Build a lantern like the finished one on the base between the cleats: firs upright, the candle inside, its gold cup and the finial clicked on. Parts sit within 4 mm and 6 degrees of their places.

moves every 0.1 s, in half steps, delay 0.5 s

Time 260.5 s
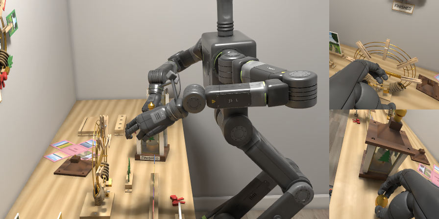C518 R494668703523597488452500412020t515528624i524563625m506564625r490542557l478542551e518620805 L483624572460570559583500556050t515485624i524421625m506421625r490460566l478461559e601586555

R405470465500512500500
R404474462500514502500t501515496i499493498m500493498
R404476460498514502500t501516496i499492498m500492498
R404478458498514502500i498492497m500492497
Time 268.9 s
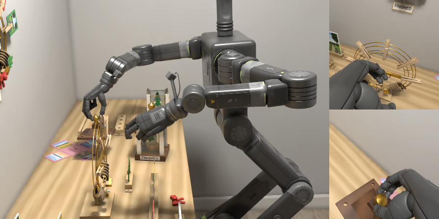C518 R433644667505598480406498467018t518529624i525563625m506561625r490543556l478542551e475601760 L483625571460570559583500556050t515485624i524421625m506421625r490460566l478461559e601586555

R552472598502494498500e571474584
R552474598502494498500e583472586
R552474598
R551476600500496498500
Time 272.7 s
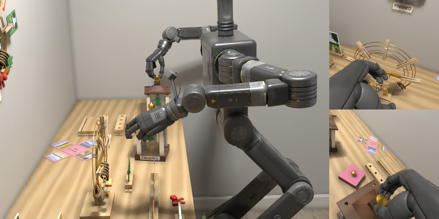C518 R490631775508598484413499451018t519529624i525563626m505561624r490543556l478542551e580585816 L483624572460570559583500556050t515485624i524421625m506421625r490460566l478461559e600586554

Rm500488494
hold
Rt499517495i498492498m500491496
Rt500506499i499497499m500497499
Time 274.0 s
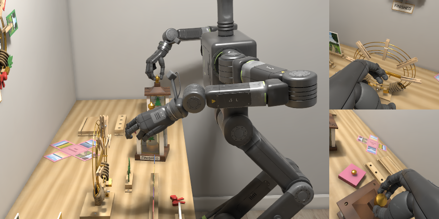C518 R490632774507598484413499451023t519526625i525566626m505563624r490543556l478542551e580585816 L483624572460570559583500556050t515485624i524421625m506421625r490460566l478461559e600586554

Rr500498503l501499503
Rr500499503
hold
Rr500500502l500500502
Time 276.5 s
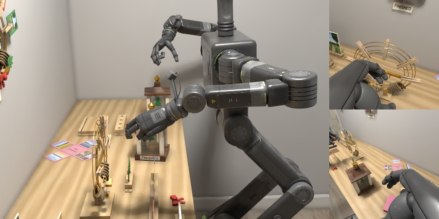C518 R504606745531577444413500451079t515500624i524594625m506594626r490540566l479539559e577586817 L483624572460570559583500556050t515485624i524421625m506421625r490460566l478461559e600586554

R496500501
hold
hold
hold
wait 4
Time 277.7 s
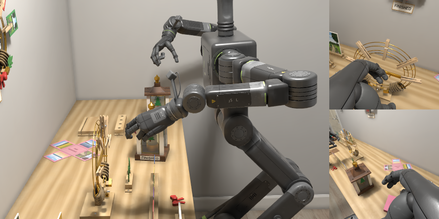C518 R504606745531577444413500451079t515500624i524594625m506594626r490540566l479539559e578586817 L483624572460570559583500556050t515485624i524421625m506421625r490460566l478461559e600586554

hold
hold
hold
hold
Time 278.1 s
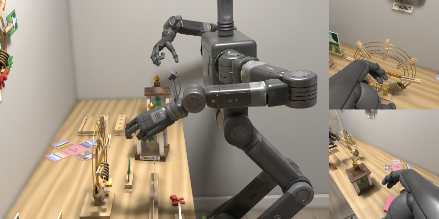C518 R504606745531577444413500451079t515500624i524594625m506594626r490540566l479539559e578586817 L483624572460570559583500556050t515485624i524421625m506421625r490460566l478461559e600586554

done
